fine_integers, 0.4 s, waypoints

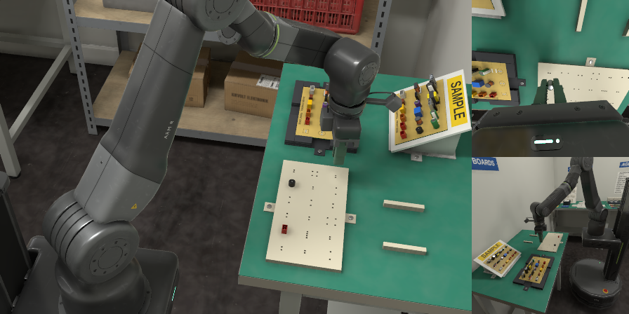R 461 343 64, 0 0 -100, 13 -99 1, 12. Base. Camera 374 -618 960, -9 72 -69, 99 14 1
46071,34263,6394,31295,2071,54,1192,0,0,0

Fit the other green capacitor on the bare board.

46272,41386,6363,28286,13649,42,818,10,1,0
